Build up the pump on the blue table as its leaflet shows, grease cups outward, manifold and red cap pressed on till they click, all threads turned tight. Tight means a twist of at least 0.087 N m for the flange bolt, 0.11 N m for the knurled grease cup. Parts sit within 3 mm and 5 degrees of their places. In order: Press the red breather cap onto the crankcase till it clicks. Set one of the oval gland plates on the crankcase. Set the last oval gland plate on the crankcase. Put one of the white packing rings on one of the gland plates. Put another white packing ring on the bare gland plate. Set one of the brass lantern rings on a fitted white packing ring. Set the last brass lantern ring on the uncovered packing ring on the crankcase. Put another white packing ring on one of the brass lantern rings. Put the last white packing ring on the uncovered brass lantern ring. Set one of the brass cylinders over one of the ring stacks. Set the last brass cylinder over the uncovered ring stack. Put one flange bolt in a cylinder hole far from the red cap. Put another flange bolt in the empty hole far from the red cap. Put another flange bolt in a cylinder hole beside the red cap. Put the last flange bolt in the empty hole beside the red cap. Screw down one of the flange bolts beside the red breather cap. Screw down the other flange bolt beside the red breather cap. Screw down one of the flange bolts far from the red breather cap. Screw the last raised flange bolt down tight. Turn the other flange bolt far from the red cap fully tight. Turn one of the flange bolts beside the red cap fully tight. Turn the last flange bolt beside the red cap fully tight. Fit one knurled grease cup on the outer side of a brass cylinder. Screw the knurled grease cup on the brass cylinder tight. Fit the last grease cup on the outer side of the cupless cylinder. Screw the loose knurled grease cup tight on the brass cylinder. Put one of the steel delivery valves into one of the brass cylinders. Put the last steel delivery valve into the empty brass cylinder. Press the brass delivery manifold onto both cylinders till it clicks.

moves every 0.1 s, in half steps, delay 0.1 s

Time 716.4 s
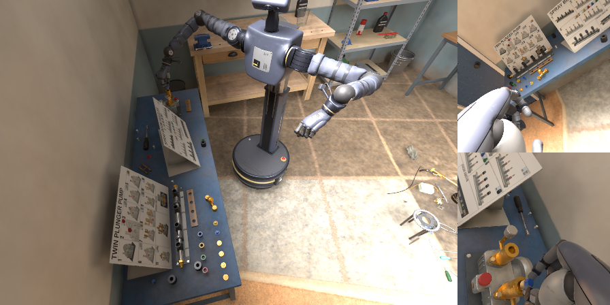C551 R382720587497600501446499416003t515534624i516558625m507545563r490543555l478542551e449637655 L578676418500600500594500534023t517479606i516427608m506456574r490460566l479461560e658649474

R500510500
R500512500
R500512500
R500512500
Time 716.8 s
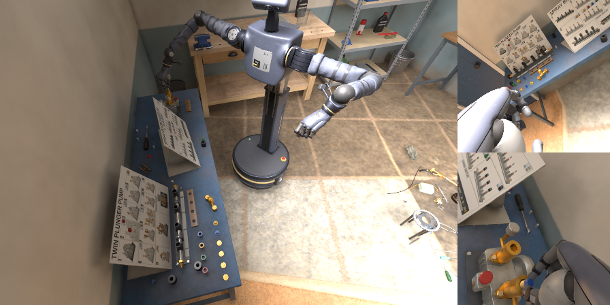C551 R382722587496600502446499416002t515534624i516558625m507545563r490543555l478542551e449638654 L578676418500600500594500534023t517479606i516427608m506456574r490460566l479461560e658649474

R500512500
R502512502
hold
R502502502
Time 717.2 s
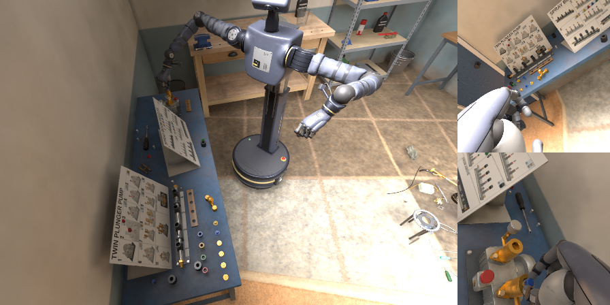C551 R382724587496600502446500416002t515534624i516558625m507545563r490543555l478542551e448639654 L578676418500600500594500534023t517479606i516427608m506456574r490460566l479461560e658649474

hold
hold
Rt501507498i501493498
Rt500502499i500497499
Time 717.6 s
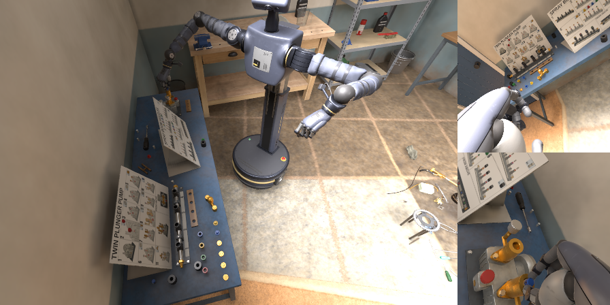C551 R382724587496600502446499416002t515535624i516558625m507545563r490543555l478542551e448639654 L578676418500600500594500534023t517479606i516427608m506456574r490460566l479461560e658649474

Rt500499500i500501500
Rt500498500i500502500
R500500500t500496500i500503500
Rt500496500i499503500
